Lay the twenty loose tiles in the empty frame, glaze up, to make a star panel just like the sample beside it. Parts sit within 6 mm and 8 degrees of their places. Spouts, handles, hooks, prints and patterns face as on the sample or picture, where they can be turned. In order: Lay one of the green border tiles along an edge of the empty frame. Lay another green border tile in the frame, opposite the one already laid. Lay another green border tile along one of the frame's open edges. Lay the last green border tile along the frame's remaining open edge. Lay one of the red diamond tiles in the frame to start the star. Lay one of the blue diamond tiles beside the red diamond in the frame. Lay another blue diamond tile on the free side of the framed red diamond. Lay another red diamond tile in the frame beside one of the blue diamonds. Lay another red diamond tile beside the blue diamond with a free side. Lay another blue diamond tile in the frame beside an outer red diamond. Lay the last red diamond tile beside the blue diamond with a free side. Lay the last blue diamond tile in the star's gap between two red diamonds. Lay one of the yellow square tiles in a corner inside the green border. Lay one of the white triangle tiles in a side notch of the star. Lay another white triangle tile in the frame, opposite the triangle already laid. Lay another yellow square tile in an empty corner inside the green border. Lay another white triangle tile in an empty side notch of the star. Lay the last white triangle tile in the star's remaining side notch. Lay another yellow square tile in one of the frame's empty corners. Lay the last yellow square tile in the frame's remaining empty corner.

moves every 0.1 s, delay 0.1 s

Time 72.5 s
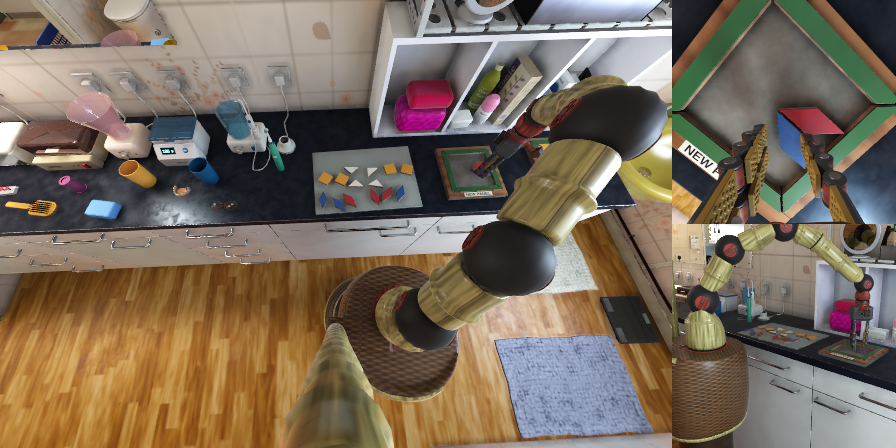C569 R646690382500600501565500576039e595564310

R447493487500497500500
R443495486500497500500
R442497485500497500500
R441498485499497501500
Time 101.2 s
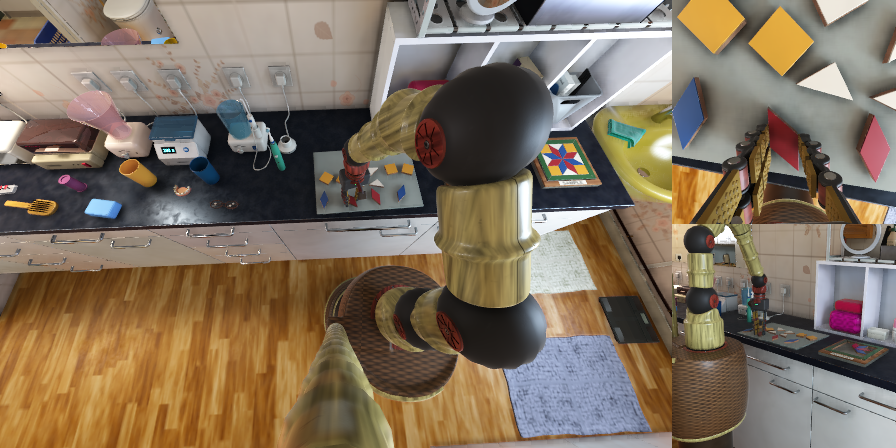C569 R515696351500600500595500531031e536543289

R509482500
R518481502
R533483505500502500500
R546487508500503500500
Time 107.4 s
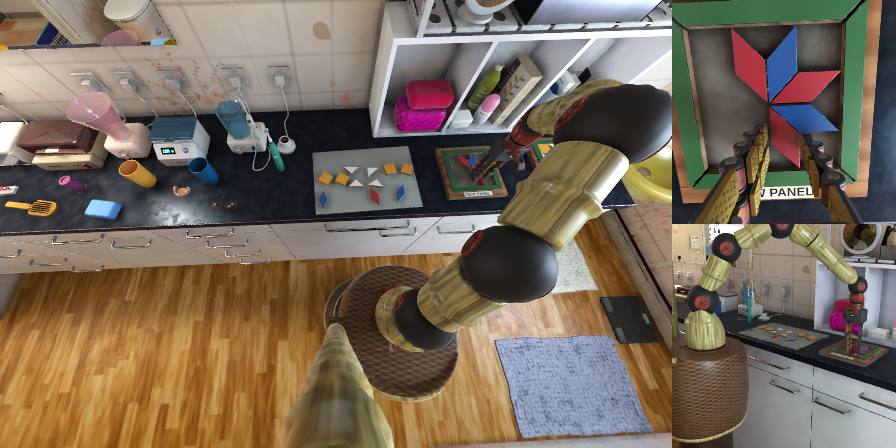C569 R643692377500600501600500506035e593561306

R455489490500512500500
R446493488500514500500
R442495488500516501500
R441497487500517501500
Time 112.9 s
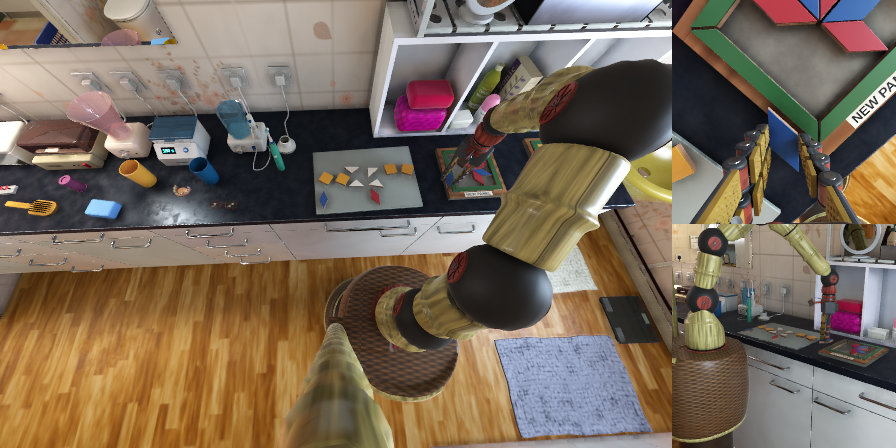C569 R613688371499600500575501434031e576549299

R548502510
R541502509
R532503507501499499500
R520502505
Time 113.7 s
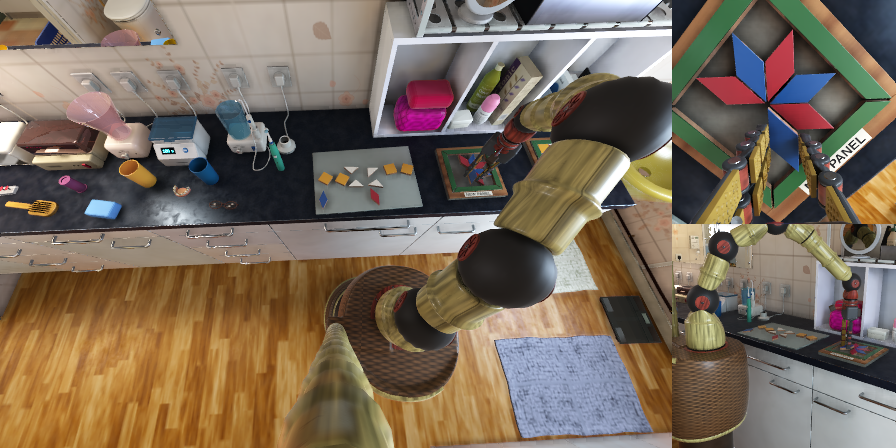C569 R636690377500600501576501435031e589558305

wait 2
R498498499
R497497499
R497497499
hold
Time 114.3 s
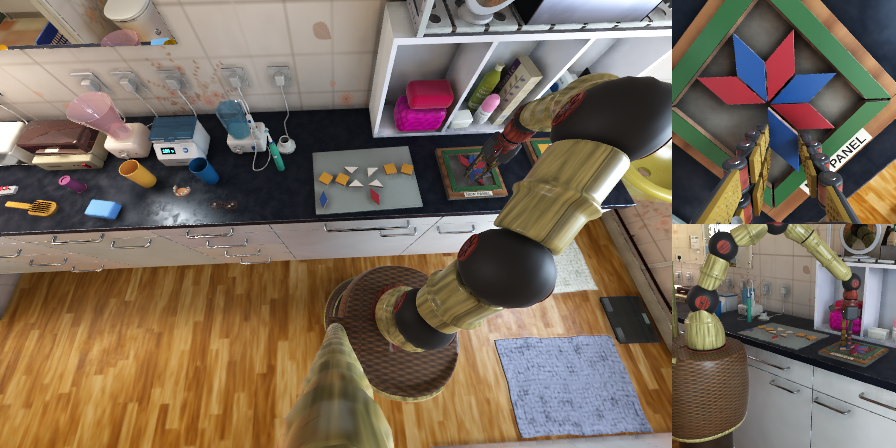C569 R636690377500600501576501435031e589558305

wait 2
R499500499
R498502499
R498503499
R499504500
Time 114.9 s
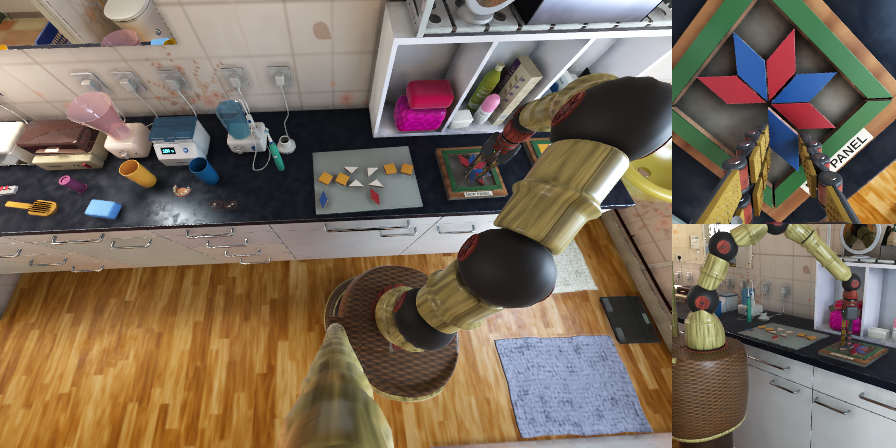C569 R636691377500600501576501435031e589558306

R499504499
R499505499
R499504499
R499503499
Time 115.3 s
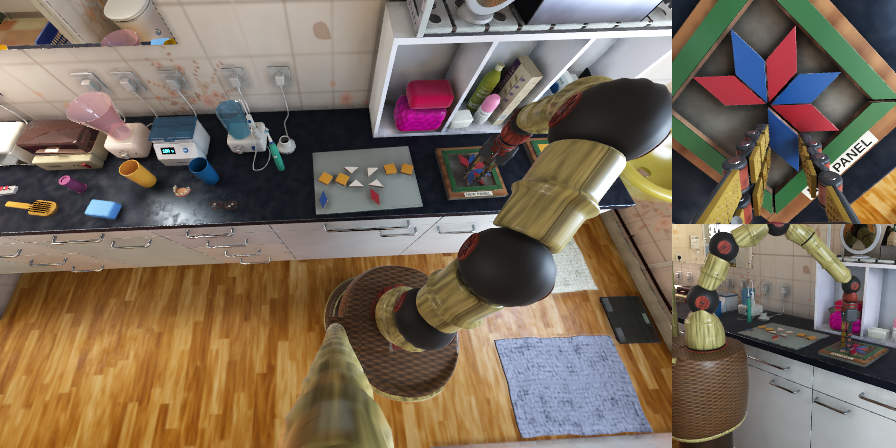C569 R636693377500600501576501435031e590559306

R499501499
hold
hold
hold
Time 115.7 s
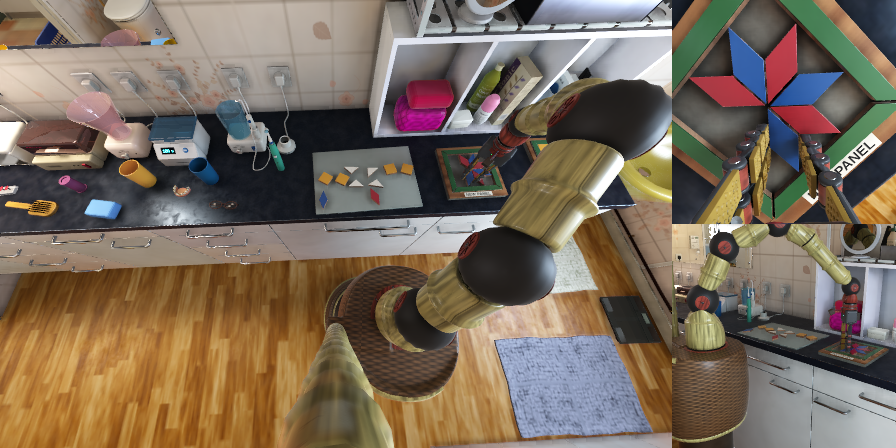C569 R636695377499600501576501435031e590560307

R499498499500500500510
R499498499500500500504
hold
hold
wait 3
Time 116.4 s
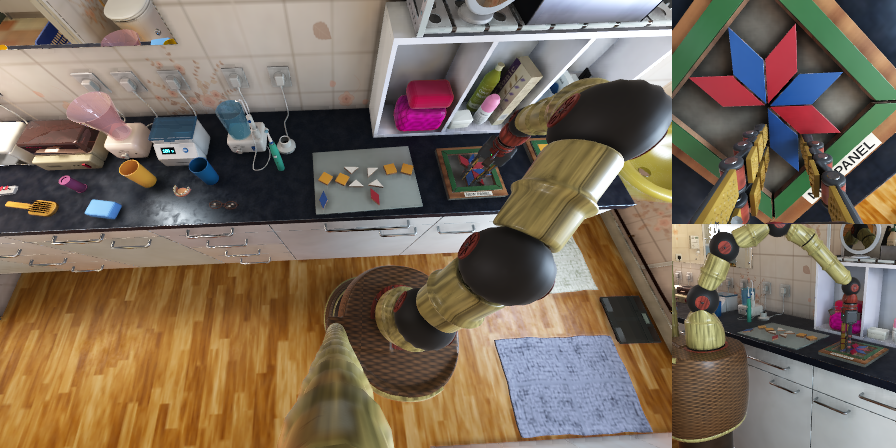C569 R636695377499600501576501435035e590560307

R499495499
R498491499500500500508
R492486498500499500500
R483485495500497500500
R469486492500494500500
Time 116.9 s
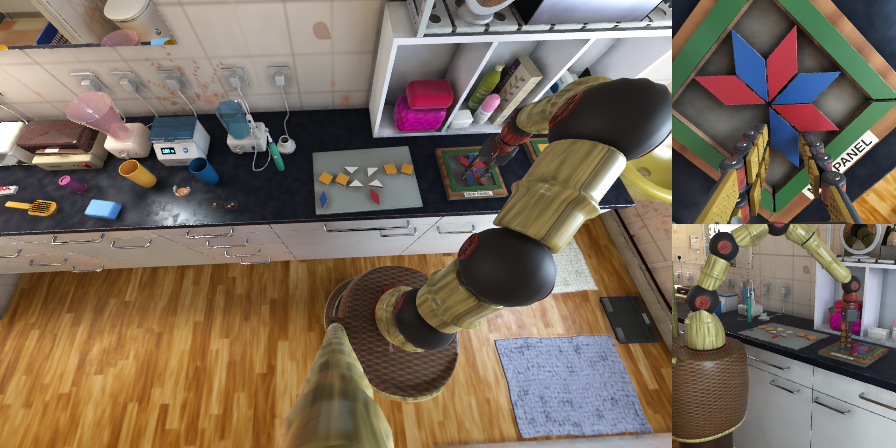C569 R635692377499600501576501435035e589558306

R458489490500491500500
R449493489500489500500
R446496488500489500500
R445498487500489500500
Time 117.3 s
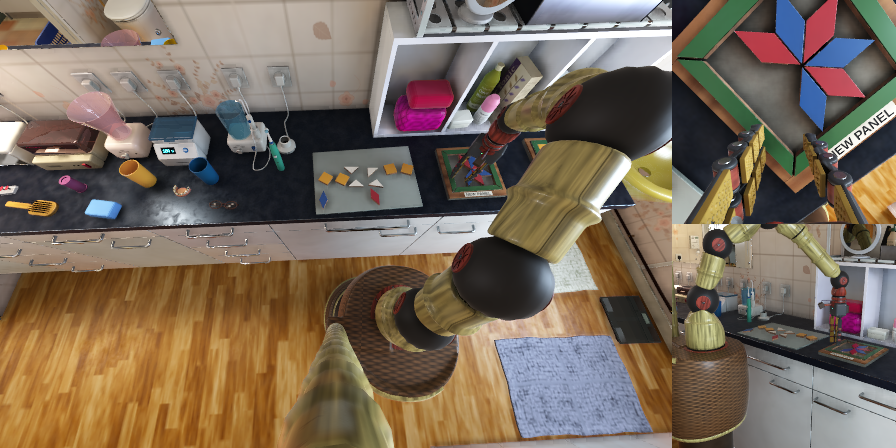C569 R620688373500600501583501444043e581552301

R445498487500488500500
R444499487499488501500
R445498488500488501500
R445499487500488501500
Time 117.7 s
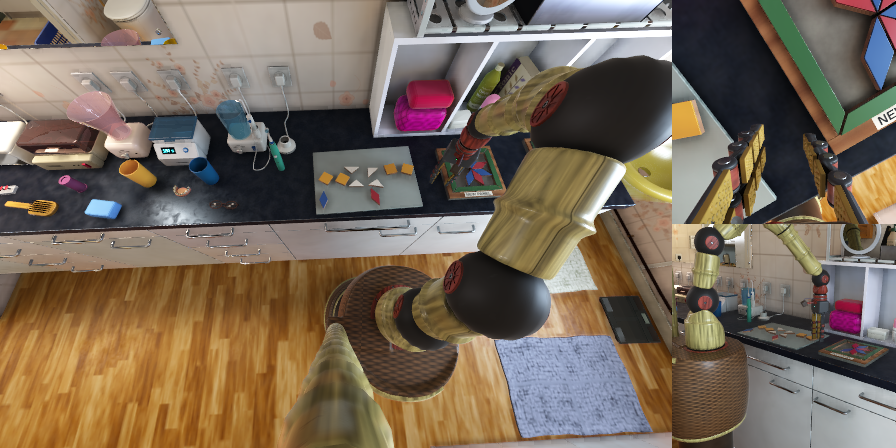C569 R598688369501600501591500458043e570546297

R445499487500488501500
R445499487499488501500
R445500488500489501500
R445502488500489501500
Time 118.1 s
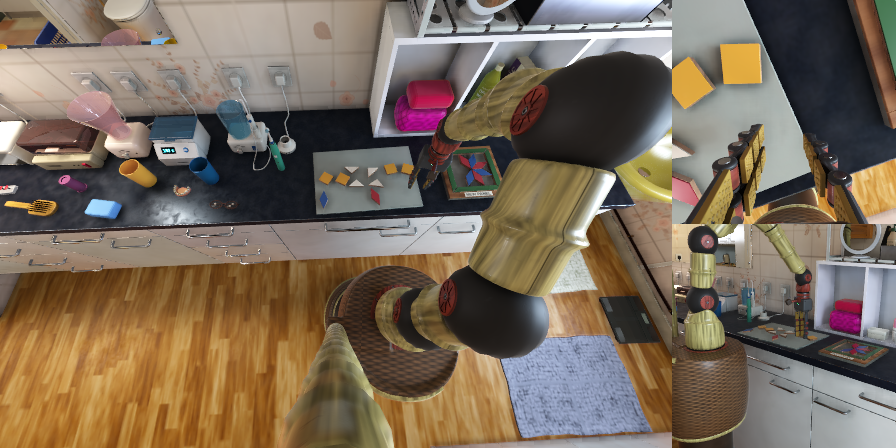C569 R577688364501600501596500474043e560543292

R446503488500488501500
R447504488500488501500
R450504489500489501500
R457504489500491501500
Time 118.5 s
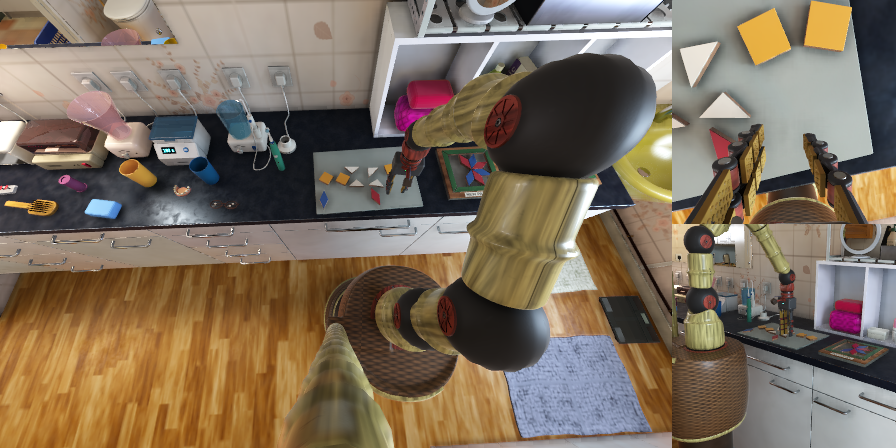C569 R555689359501600501599499489043e552541289

R466503492500493502500
R477502494500495502500
R487501497
R495500498500499501500
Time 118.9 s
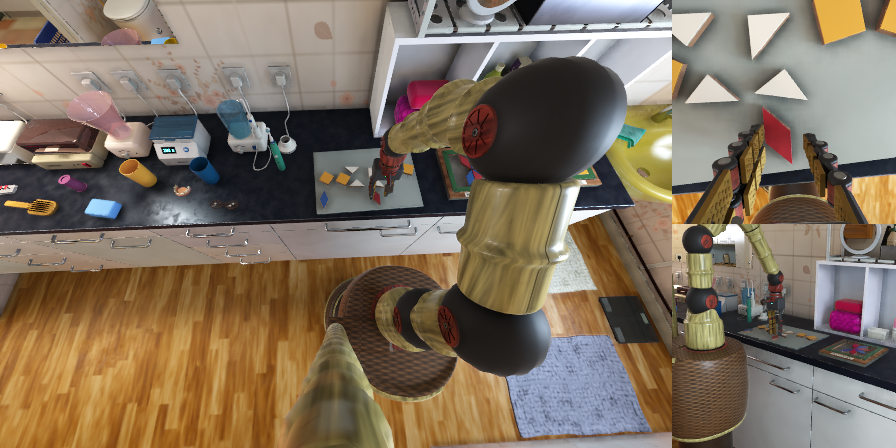C569 R541691356500600501600500500043e547541288

hold
R501498499
hold
hold
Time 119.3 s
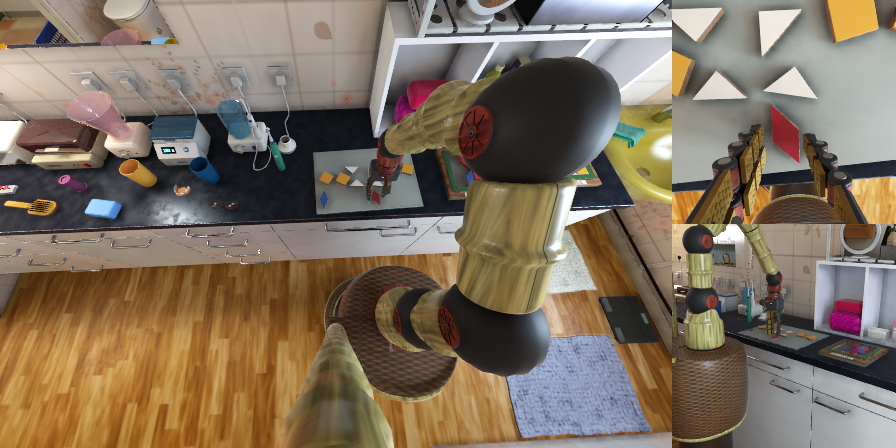C569 R539692355500600501600500501043e546541288

hold
hold
R503499499
hold
hold
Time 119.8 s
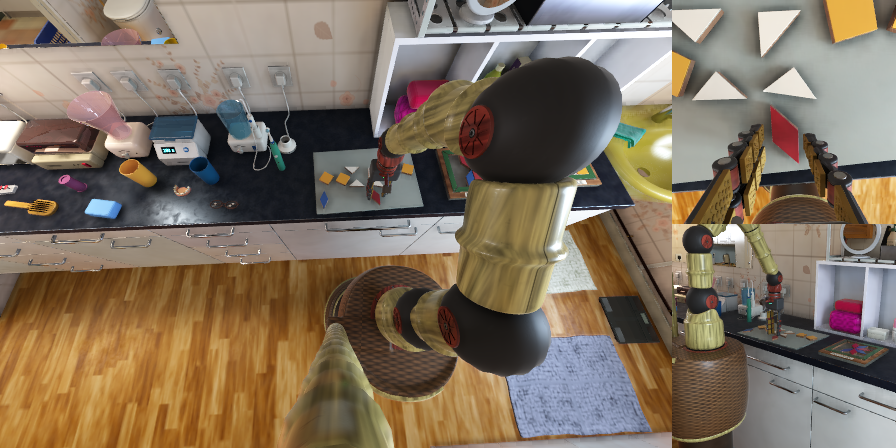C569 R539692355499600501600501501043e546541288

hold
R501501499
R501504499
R501507499
R501507500
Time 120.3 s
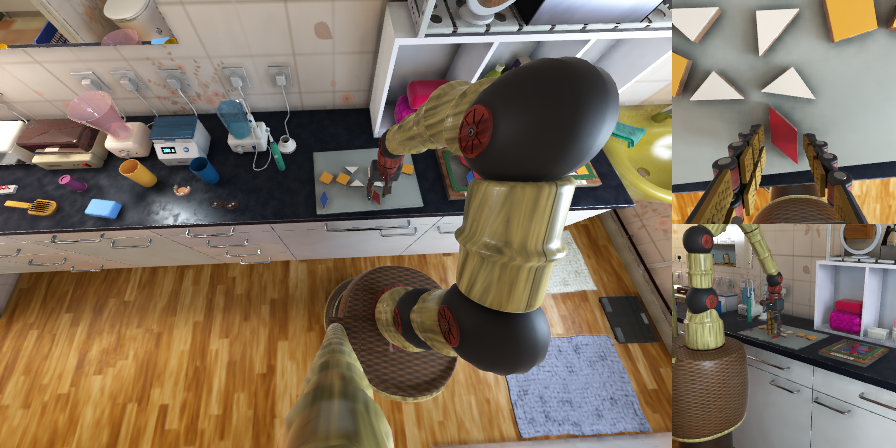C569 R540693355499600501600501501043e546542289

R501506499
R501503499
hold
hold
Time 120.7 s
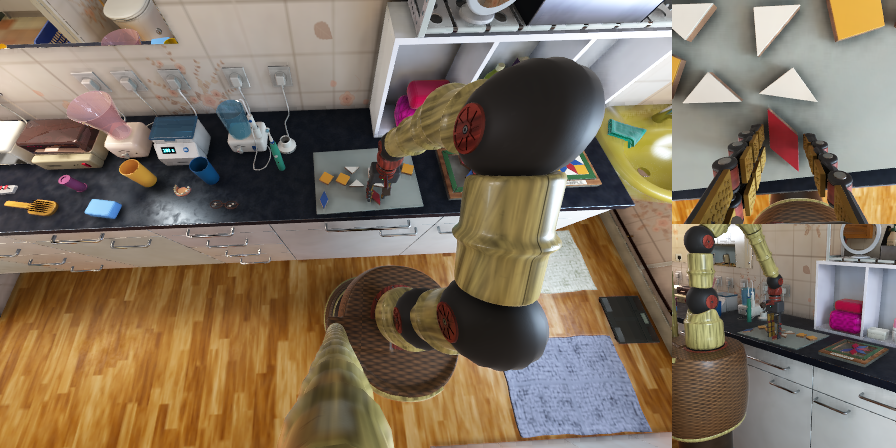C569 R540696355499600501600501501043e546543291

R501499498500499500484
hold
R501499499500500500500
hold
hold
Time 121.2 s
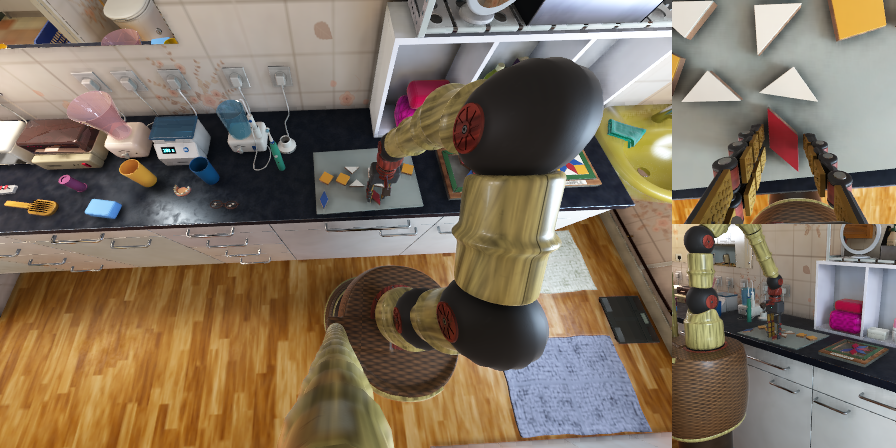C569 R540696355500600501600500502041e546543291

hold
hold
hold
R501493499
R502487499
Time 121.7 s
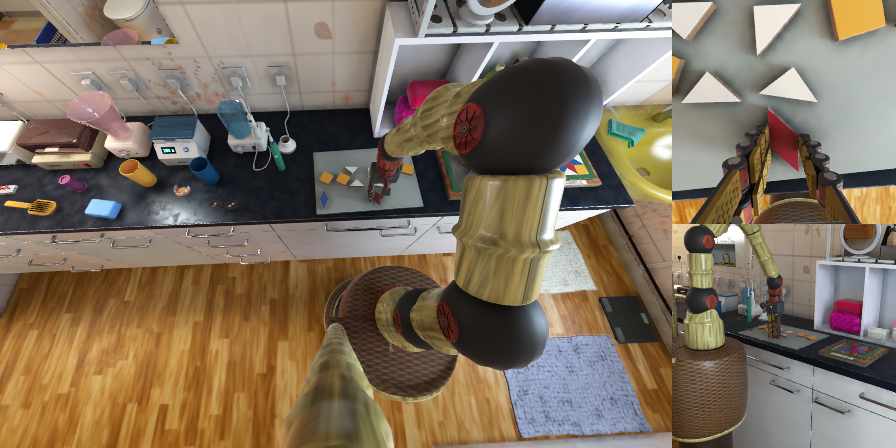C569 R540696355500600501600500501031e546543291

R506482500500502500500
R513481502500506500500
R523483506500511500500
R531486509500515500500
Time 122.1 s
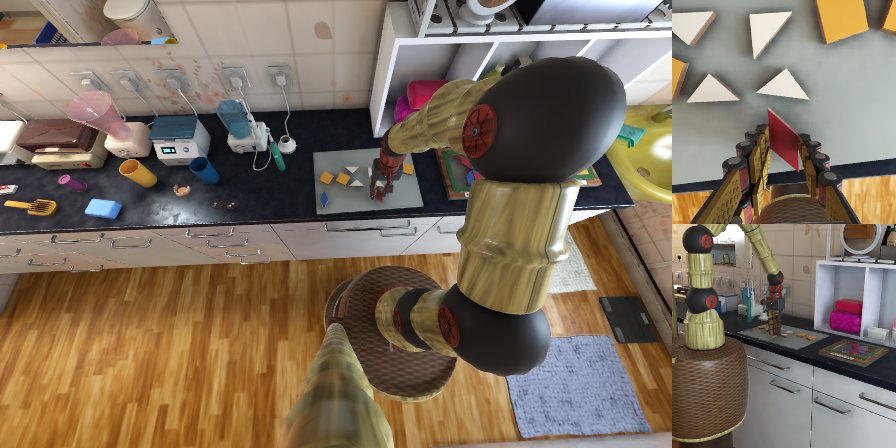C569 R542690356500600501600500498031e547541288

R538491510500518500500
R541494511500519499500
R543497511500520499500
R543498511500520499500
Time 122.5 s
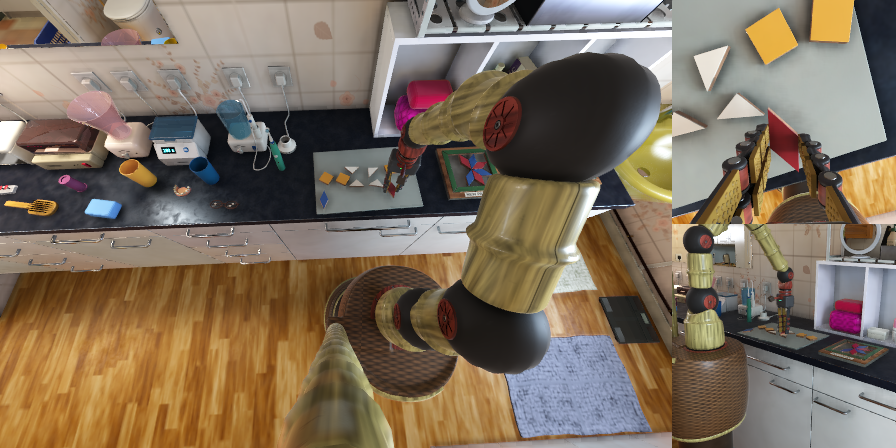C569 R555687360499600501597501475031e552541288

R542498511500520499500
R542498511501519499500
R542499511501520499500
R542499511500520500500
